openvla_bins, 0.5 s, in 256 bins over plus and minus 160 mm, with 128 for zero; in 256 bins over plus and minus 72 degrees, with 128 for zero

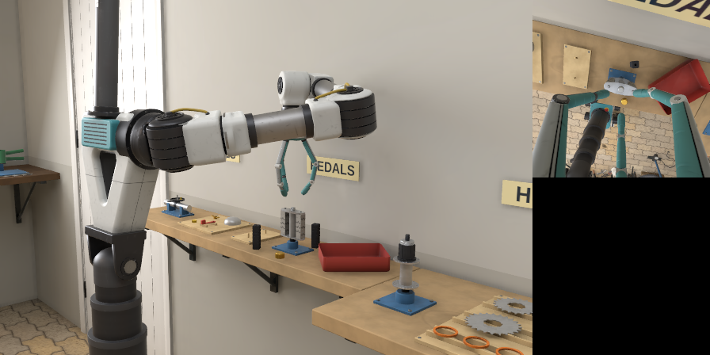R 70 37 1619, -1 99 16, 41 15 -90, 52, tips 0 -32 199, 29 16 199, -28 16 199. Camera 469, 0 -99 -16

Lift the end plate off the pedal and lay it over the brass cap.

130 159 136 128 134 128 66 128 131 128 126 126 128 131 126 128
